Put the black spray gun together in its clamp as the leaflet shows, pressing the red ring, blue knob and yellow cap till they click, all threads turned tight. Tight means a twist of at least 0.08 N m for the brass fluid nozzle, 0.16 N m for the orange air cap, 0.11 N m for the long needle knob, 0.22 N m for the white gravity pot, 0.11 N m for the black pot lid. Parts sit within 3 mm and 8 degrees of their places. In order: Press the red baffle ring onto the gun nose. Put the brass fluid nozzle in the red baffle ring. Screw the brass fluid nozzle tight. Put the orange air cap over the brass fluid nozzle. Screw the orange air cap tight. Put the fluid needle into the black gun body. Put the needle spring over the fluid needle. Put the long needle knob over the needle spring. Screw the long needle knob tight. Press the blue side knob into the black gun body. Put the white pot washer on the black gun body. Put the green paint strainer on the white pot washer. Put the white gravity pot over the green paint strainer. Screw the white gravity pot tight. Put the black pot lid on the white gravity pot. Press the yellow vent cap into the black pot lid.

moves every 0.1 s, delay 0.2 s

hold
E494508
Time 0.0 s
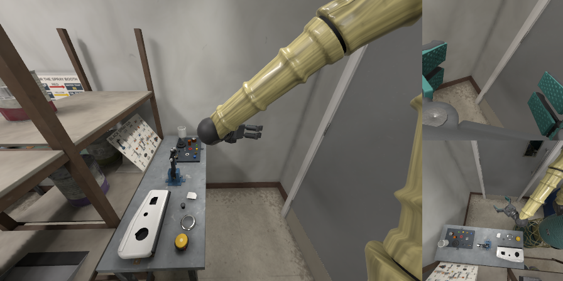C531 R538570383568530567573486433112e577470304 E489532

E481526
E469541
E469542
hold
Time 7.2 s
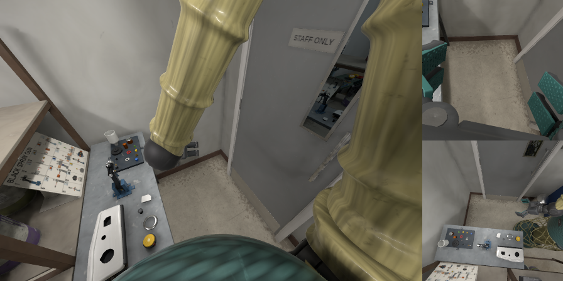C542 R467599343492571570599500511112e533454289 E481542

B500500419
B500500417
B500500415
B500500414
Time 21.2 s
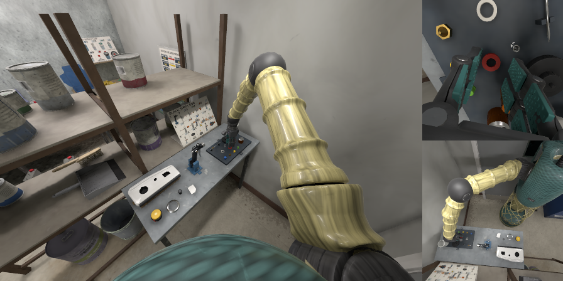C542 R536687447500600500476500597039e545535372 E481542

R502517498500501499500
R501520498
R500517500
R500510499
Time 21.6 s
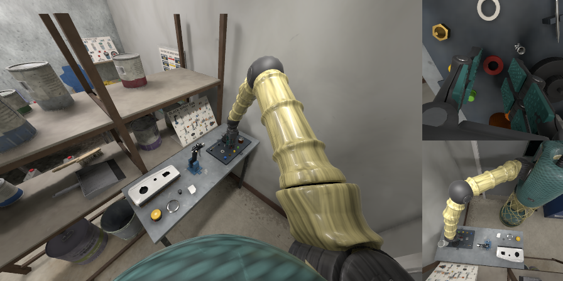C542 R537692446501600499477501597039e543539373 E481542

R500503499500500500461
hold
hold
hold
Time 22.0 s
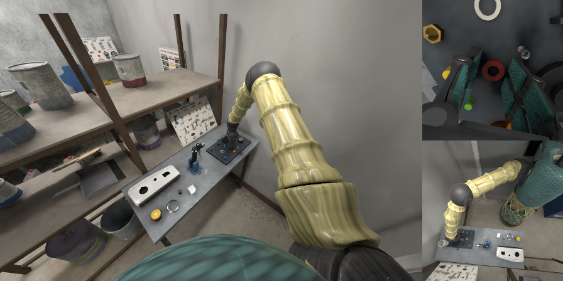C542 R537695446501600499477501597027e543542373 E481542

R500497500
R499487499499500502500
R496476497497499504500
R489467494490498509500
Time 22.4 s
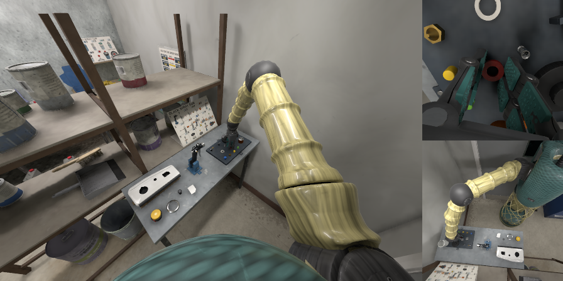C542 R537693446500600499477501597026e544540373 E481542

R482465490483497516500
R477467489480496520500
R475472487479495521500
R472475485479496522500
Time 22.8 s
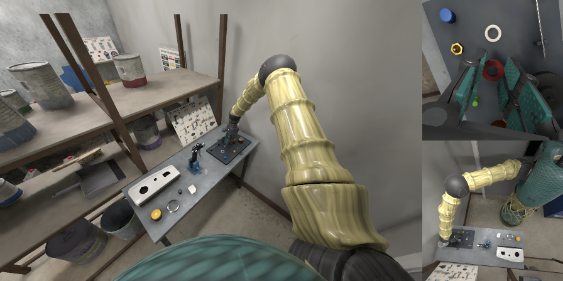C542 R530679443481596479472515595026e558538372 E481542

R469477484480497522500
R469478483480497523500e520535506
R470479484480497523500e516539506
R470480484481497523500
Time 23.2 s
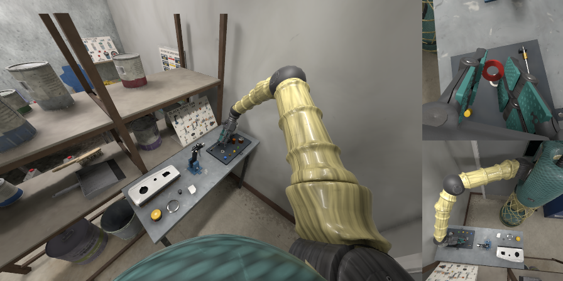C542 R517669436456576451459531586026e568549374 E481542

R469480484481498523500
R470482484481498523500
R472486485481498524500
R474495486481499524500
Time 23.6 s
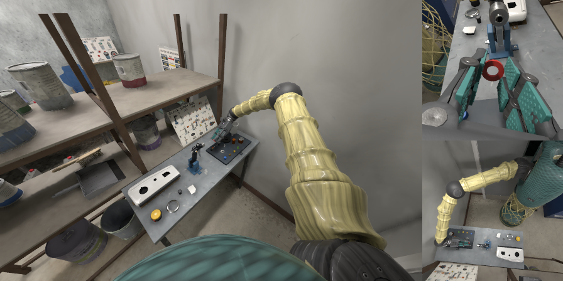C542 R505660429439542433445537574026e570564376 E481542

R477503487481500523500
R480506486486500517500
R482504485491501510500
R488500489496501505500
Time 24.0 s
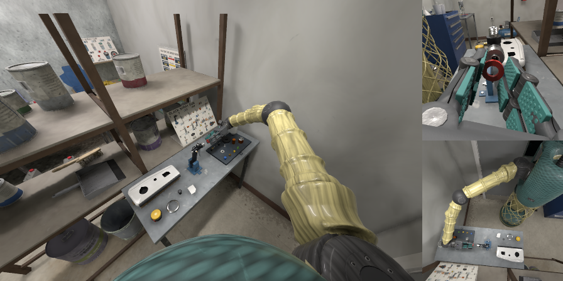C542 R495660424433505426432536564026e567583377 E481542

R495500494
hold
hold
R499500499
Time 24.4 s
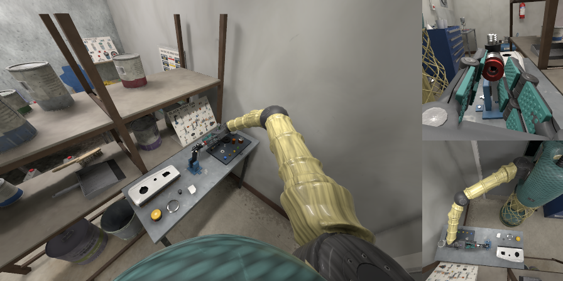C542 R492660421432499427431535564026e567584377 E481542

R498499498
R496499497
R496500496
R496500495
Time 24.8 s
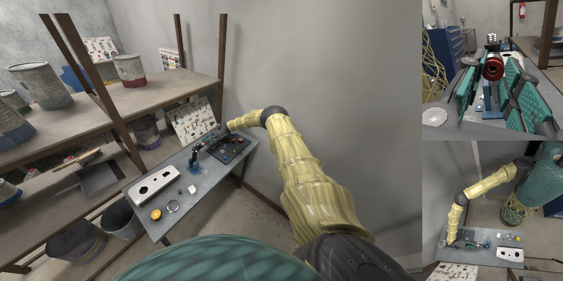C542 R491660421432500427431535564026e567584377 E481542

R496500495
hold
hold
hold
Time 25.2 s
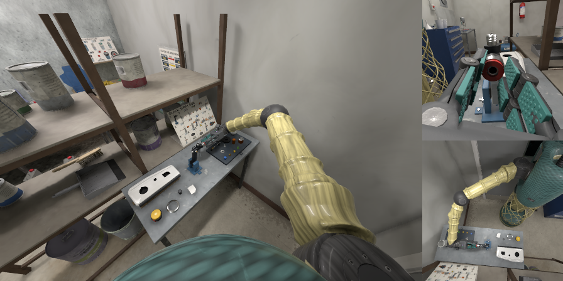C542 R490660419432500427431535564026e567583377 E481542

R497499497
R495499495
R493499493
R492499491
R492499491
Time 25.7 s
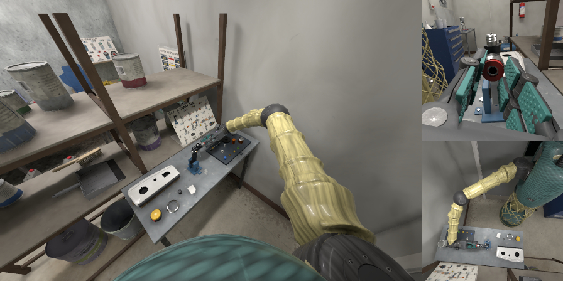C542 R489660418431500427432535564026e567582376 E481542

hold
R495500494
R498500497
R501499500
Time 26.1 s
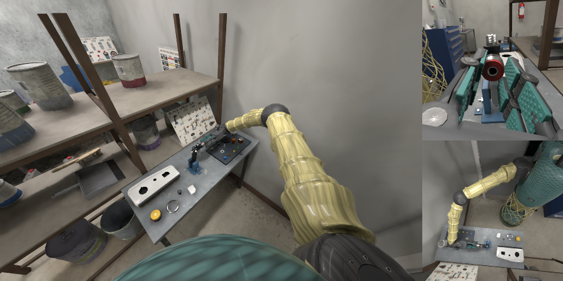C542 R489660419432499427431535564026e567582377 E481542

R503500503
hold
hold
R503500503500501500512
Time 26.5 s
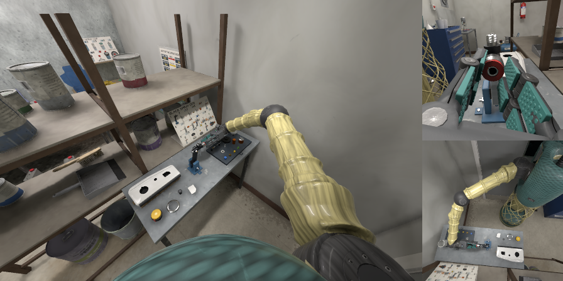C542 R490660419432499427431535564026e567583377 E481542

hold
hold
R502500501
R500500500501499500493
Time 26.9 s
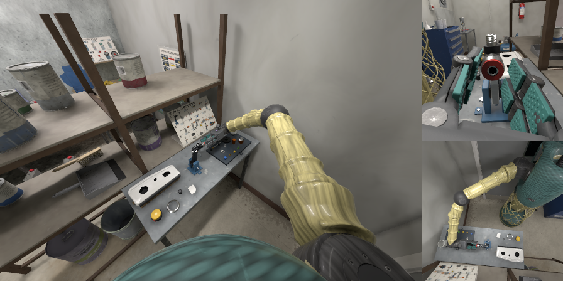C542 R491660420431499427432535564039e567583377 E481542

R508502504508499500500
R518505508516499500500
R524508508525498500500
R525511504532496499500
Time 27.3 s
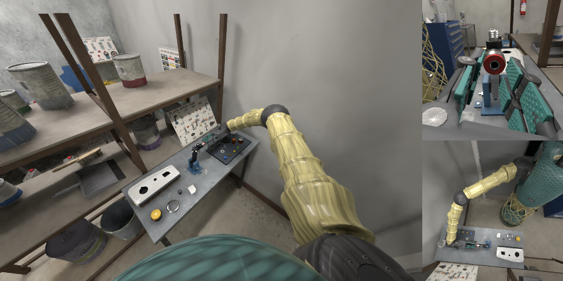C542 R495662422432508427431527567031e569581377 E481542

R524512501535493498500
R524512501536491497500e522460494
R524511502535489496500e521460492
R525511503533488495500
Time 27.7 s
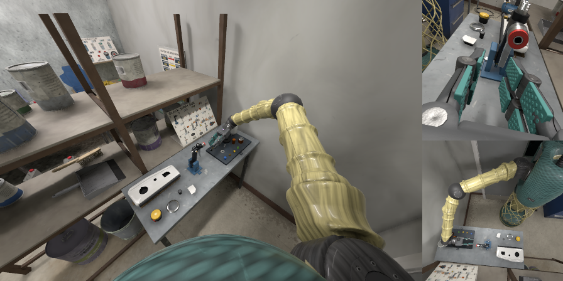C542 R505667423439543434425494566031e578566375 E481542

R524511503532486494500
R523511502531484492500
R523510502530482491500
R524510502529481490500
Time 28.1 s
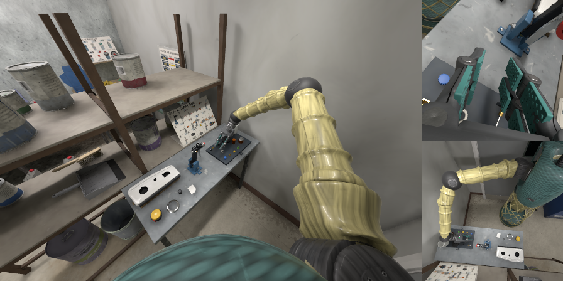C542 R516673424455575452412474541031e584550371 E481542

R524510502528480489500
R524511502526478487500e487466493
R525512503524477485500e476467495
R524513503522478485500
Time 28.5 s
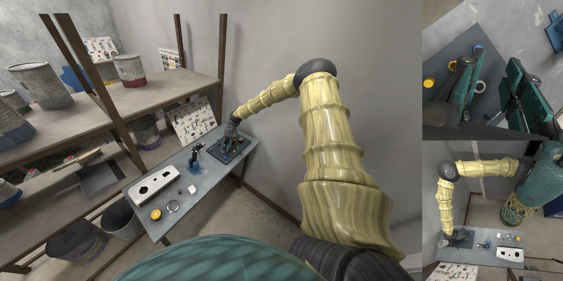C542 R526678425479595478402479502031e582535367 E481542

R518517501516483488500
R511520500509489492500
R505515500504495495500
hold
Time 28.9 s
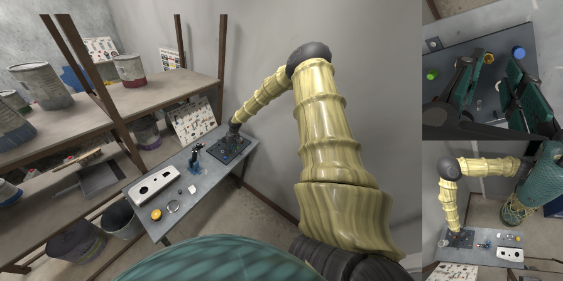C542 R535685426497600499404497473031e571528368 E481542

hold
hold
hold
R500510500
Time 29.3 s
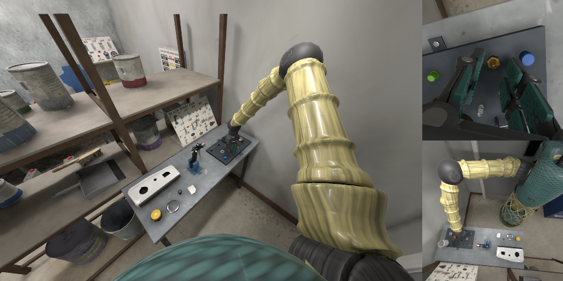C542 R535686426500600500404499472031e568528368 E481542

R500519500500500499500
R499521499
R499518500
R499510500
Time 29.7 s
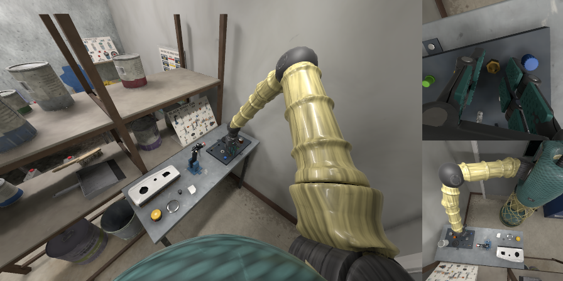C542 R535693426500600499404500472031e565533370 E481542

R500503499500500500468
hold
hold
R499500500
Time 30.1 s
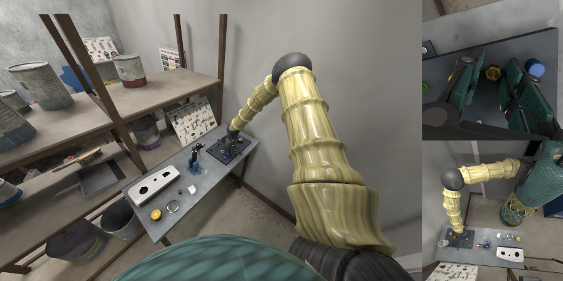C542 R535696426500600500404500472017e564535371 E481542

R499499500
R499492500
R499485499500499500500
R496479499497493503500
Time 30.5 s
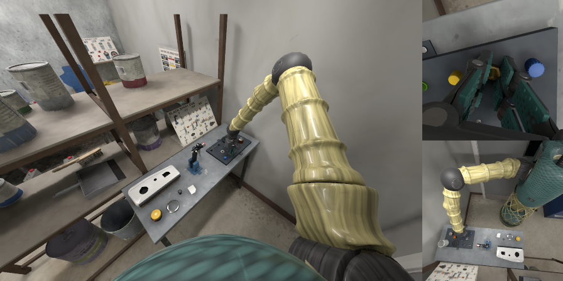C542 R535695426500600500404500472014e564534370 E481542

R492477499494485506500
R488481501491475511500
R484487501489468516500
R483489501490466520500
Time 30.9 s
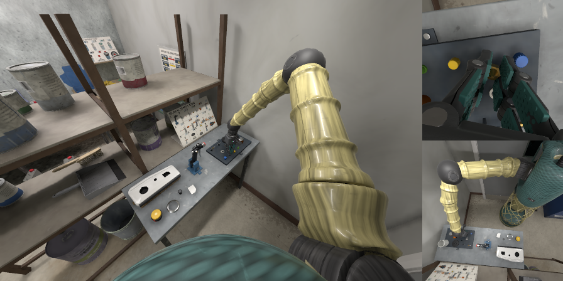C542 R531686426493599491413490452014e578535369 E481542

R483488500491466523500e546548497
R482487499493467525500e535549498
R482487500494468527500
R482488500496470529500
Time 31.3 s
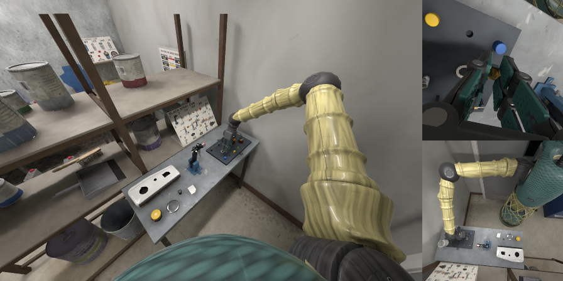C542 R524680426473591469454460421014e596553368 E481542

R482488500497471530500
R482488499499473532500
R482488499500475534500
R482488500502478535500
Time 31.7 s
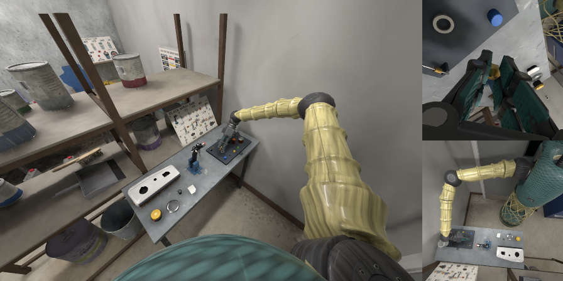C542 R516674426454573450512449415014e598570369 E481542

R482488500503480536500
R482488500504482537500
R482488500505484538500
R481487500506486539500
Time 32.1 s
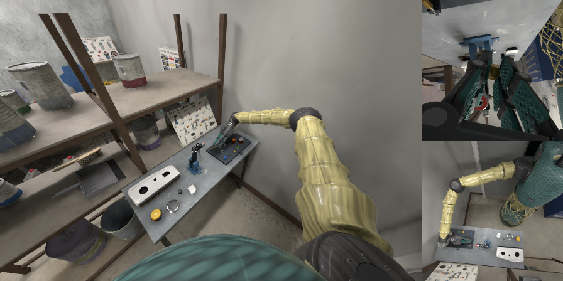C542 R508668427439544434563477426014e595586370 E481542

R481487500507489540500
R481487499508492541500e482541498
R481488498508494540500
R480490493507497532500
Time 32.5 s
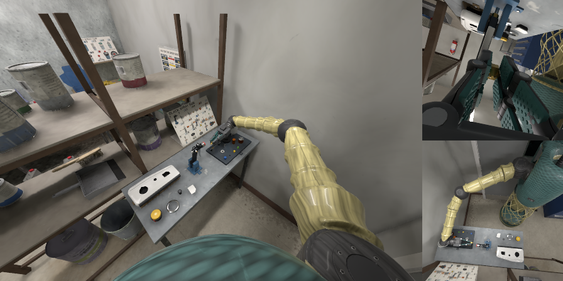C542 R502663427433518428574520436014e587602370 E481542

R480494489505499522500
R487496491502500511500
hold
hold
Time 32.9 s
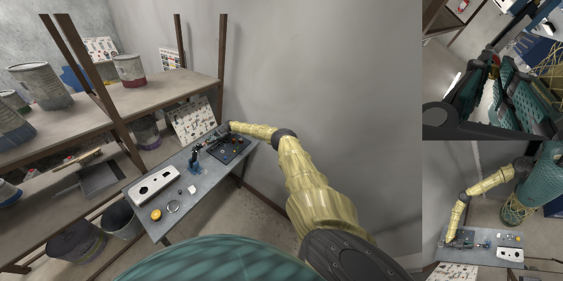C542 R494661424432500427564549441014e583610369 E481542

hold
R499500499511500513500
R498500498521500524500
R499500498519500521500
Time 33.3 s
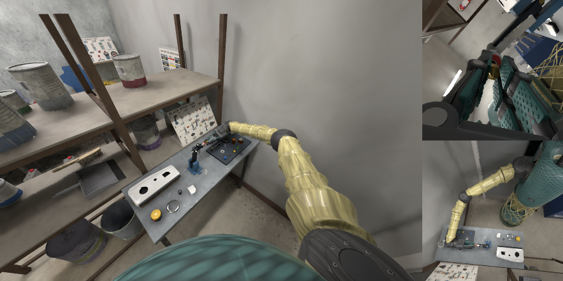C542 R494661424432499427560557444014e584611369 E481542

R499499499512501513500
R499499499509501509500
R499500499509500509500
R499500499509500509500e502513496
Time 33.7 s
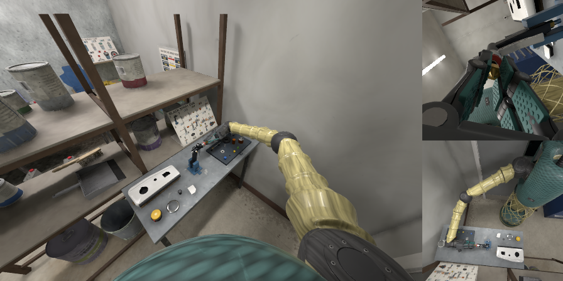C542 R494661424432499427543581459014e585613368 E481542

R498499499508500509500e502526491
R498499497505500506500e503523491
R497500495502500503500
R495499494
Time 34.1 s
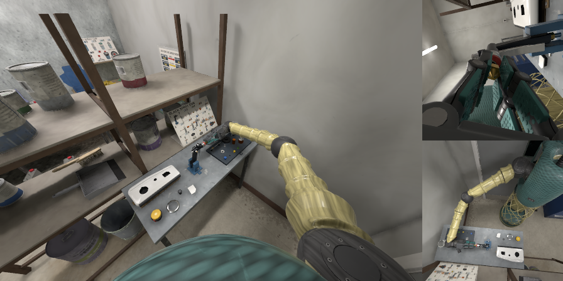C542 R493661423432499427533589469014e586621365 E481542

R494499494
R494500495
R495500495
R497500496
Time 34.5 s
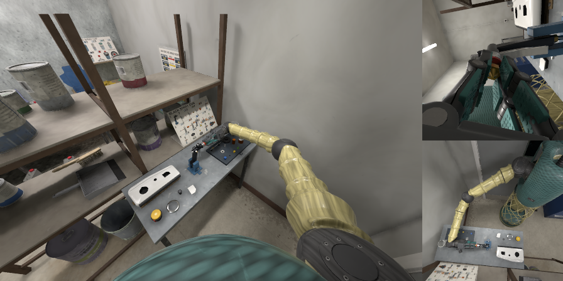C542 R491661421432499427532590469014e587621365 E481542

hold
hold
R498500498485500484500
R498500498470500467500
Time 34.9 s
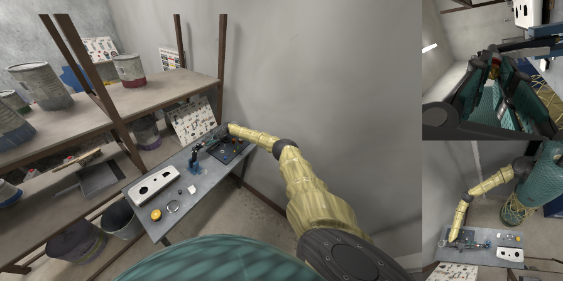C542 R491660420432499427532590469014e587621364 E481542

R498500498464499461500e499488505
R498500498463499461500
R498500498463500460500
R498500498463499460500
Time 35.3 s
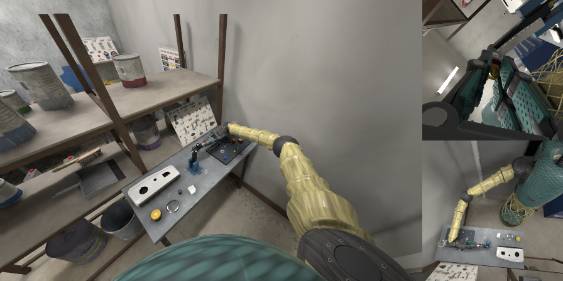C542 R491660420431498427566539436014e587616366 E481542

R498500498463499460500
R498500498463499460500
R498501498463499460500e496487504
R498501498463499460500
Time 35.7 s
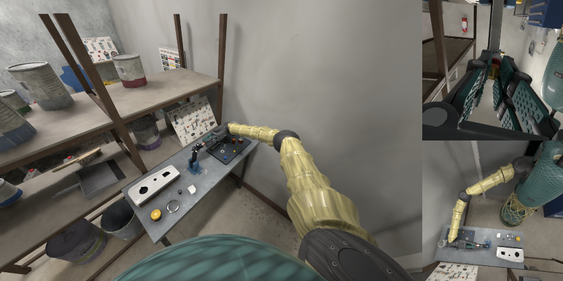C542 R491660420431498428567461437014e586609369 E481542

R498501498463499460500
R498501498463499460500
R498501498463499461500
R498501498463499461500
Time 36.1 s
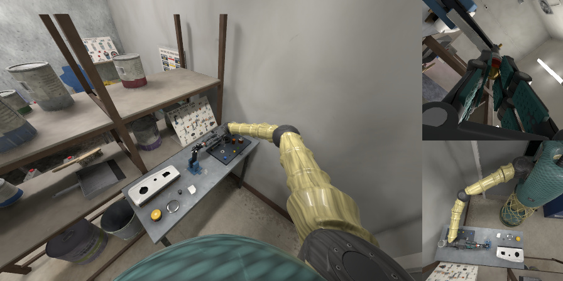C542 R491661420431499428527407476014e584603371 E481542

R498501498463499460500e492487505
R498501498463499460500
R498501499463499460500
R498501499463499460500
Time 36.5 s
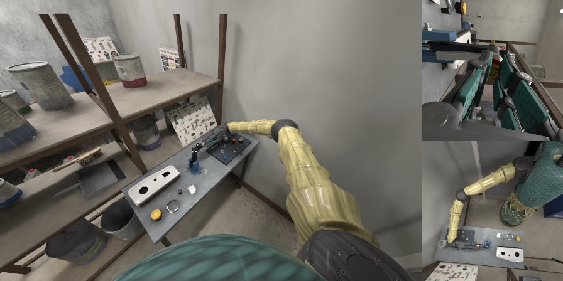C542 R491660420431499428471409529014e581597373 E481542

R498501499463499460500
R499501499463499460500
R499501499463499460500e489489503
R499501499463499460500
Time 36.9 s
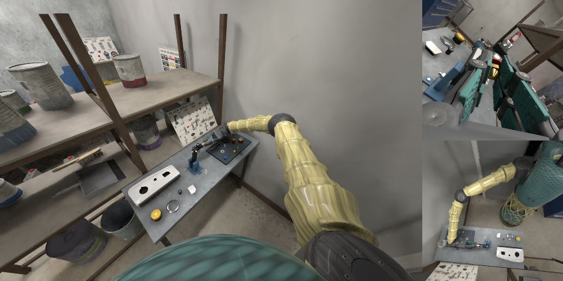C542 R491660420431499428432466565014e576591375 E481542

R499501499463499460500
R499501499463499460500
R500501500464499460500
R500501500464499460500
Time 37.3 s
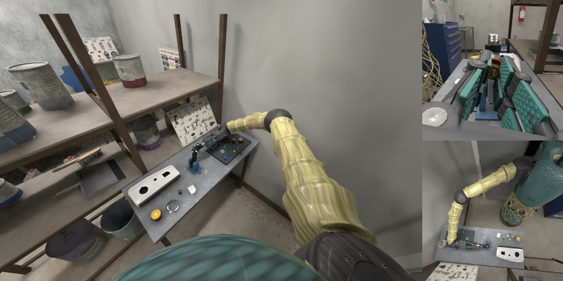C542 R491660420431499427438553558014e570586376 E481542

R500501500463500460500
R500501500463500460500
R500501500463499460500
R500501501463499460500
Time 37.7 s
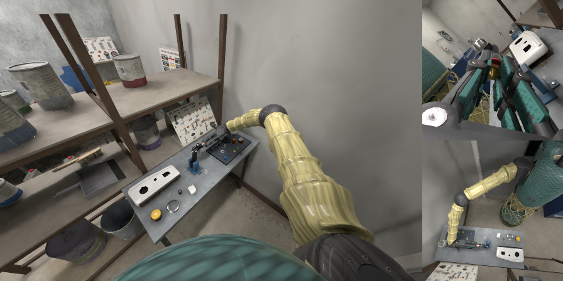C542 R491660420431499427484598514014e564582378 E481542

R501501501463499461500
R501500501465500462500e487493501
R501500501474499471500
R501500501484499482500
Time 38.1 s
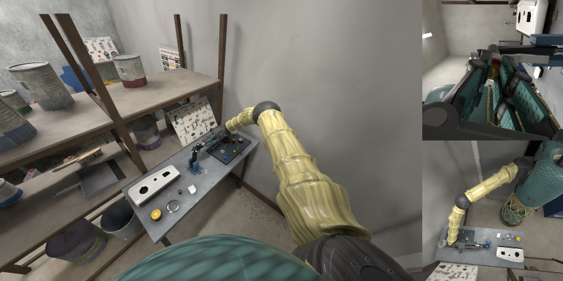C542 R491660420431499427532589468014e557579378 E481542

R501501501488500487500e487496500
R501501501491500489500e477493501
hold
hold
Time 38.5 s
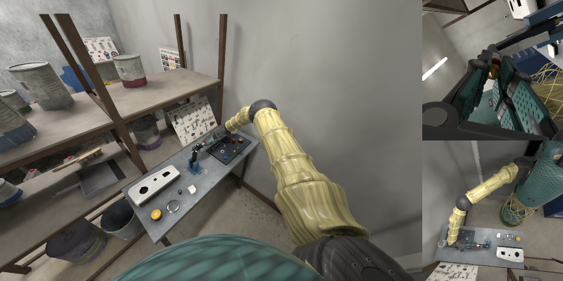C542 R491660420432498427550572451014e551577379 E481542

R501500501500500499500
hold
hold
R501500501500500499515
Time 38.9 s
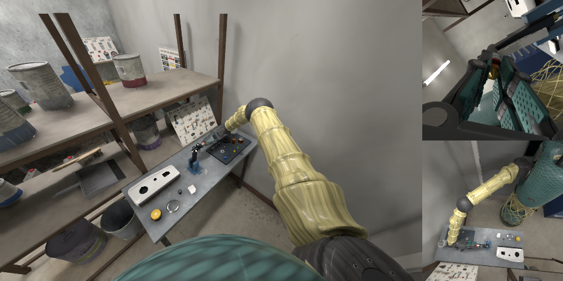C542 R491660420432499427551570451014e549576378 E481542

hold
hold
hold
R499499499506500506500
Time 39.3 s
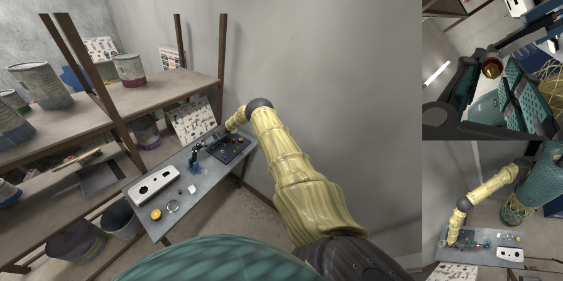C542 R491660421432499427552570450029e549576378 E481542

R499500499521500521500
R499500499533500534500
R500500499537500539500
R500500499537500539500
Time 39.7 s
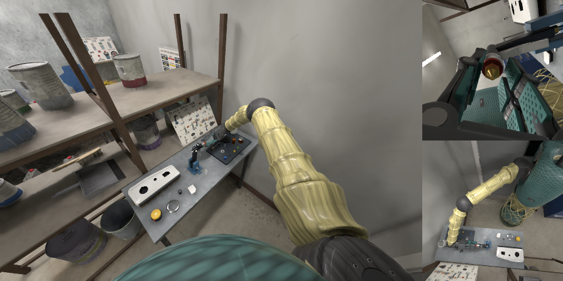C542 R491660420432500427529592473029e553577378 E481542

R500500500536501539500
R500499500537500539500
R500499500537500539500
R499499500537500539500
